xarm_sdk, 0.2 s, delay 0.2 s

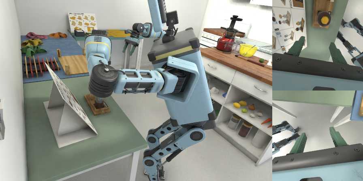R 404 -324 241, 25 42 -87, 86 -51 0, 66. L 443 182 250, 0 0 -100, -83 -55 0, 70. Base. Camera 129 1024 678, 11 -87 -49, -98 -18 11
right.set_servo_cartesian([403.8, -324.1, 241.1, -179.7, -29.1, 59.2])
right.set_gripper_position(509)
left.set_servo_cartesian([443.1, 182.5, 250.2, 179.9, -0.2, -56.6])
left.set_gripper_position(541)
base.move(0.0, 0.0, 0.0)

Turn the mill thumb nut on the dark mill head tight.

right.set_servo_cartesian([403.8, -324.0, 241.2, -179.8, -29.1, 59.2])
left.set_servo_cartesian([428.5, 230.6, 278.4, 179.8, -0.1, -56.5])
base.move(0.0, -0.1, 0.0)
